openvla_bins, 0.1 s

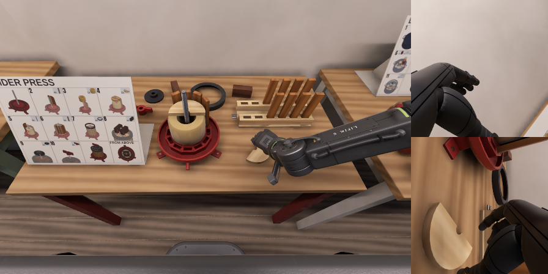R 203 34 620, 38 19 90, -70 -58 42, 41, tips 12 3 104, 13 76 105, 5 36 62, -8 34 55, -18 33 50. L -404 -170 322, 27 0 96, -34 94 9, 81, tips 13 10 103, 18 -89 104, 3 -90 105, -11 -90 102, -24 -88 86. Base. Head 0 54. Camera 584, 0 -58 -81

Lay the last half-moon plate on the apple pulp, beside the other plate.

130 127 129 129 119 117 130 128 128 128 128 128 128 128 128 128 128 128 128 128 128 128 128 128 128 128 128 128 255 128 128 128 128 128 128 128 128 128 128 128 128 128 128 128 128 128 128 128 128
